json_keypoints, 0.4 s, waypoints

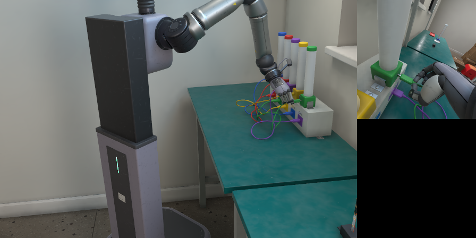R 377 -443 120, 31 -32 -89, -72 -70 0, 0, tips 13 30 91, 16 44 92, 6 37 53, -8 36 48. Base. Camera -905 -1135 653, 64 67 -38, 71 -71 -5
{"arm": {"points": [339.1, -403.7, 227.4, 383.8, -435.6, 120.2, 369.4, -449.5, 120.3], "thumb": [12.8, 30.1, 90.7], "index": [15.7, 44.2, 92.0], "middle": [5.7, 37.4, 53.3], "ring": [-8.4, 35.6, 47.6]}, "base": [0.0, 0.0, 0.000]}

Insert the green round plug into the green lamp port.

{"arm": {"points": [348.3, -409.2, 229.8, 393.3, -441.0, 122.7, 378.7, -455.2, 122.7], "thumb": [15.0, 36.4, 87.7], "index": [17.1, 37.9, 88.6], "middle": [5.7, 37.4, 53.5], "ring": [-8.4, 36.6, 46.7]}, "base": [0.1, -0.1, 0.000]}
